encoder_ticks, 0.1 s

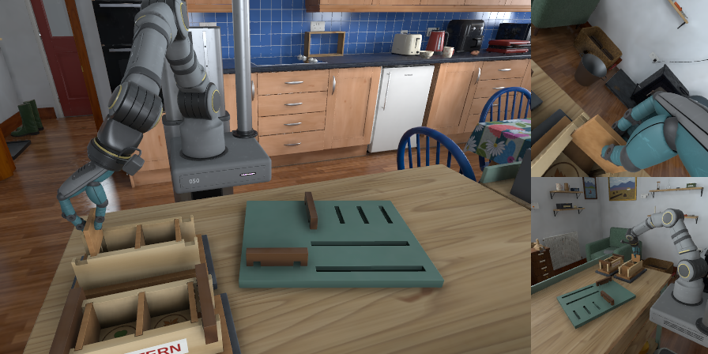R joints 28 29 15 91 -51 60 100, 499 -232 128, 2 1 -100, 1 -100 -1, 3, tips 13 30 104, 18 45 105, 3 46 105. Torso joints 523. Base. Camera 1011 -69 444, -86 24 -45, 27 96 0
2372,2377,2218,3083,1473,2726,3186,3,13,30,104,18,45,105,3,46,105,523,0,0,2048

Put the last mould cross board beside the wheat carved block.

2369,2385,2214,3090,1467,2716,3198,0,14,42,100,17,37,102,3,42,104,523,0,0,2048
